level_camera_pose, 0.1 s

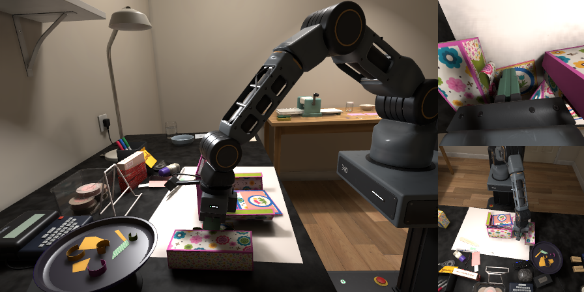R -32 335 471, -15 99 0, 3 0 100, 0. Camera 352, -1 28 96, 100 4 0
R492584368485599500503500600000

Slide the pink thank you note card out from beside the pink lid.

R499584367485599500503500600000
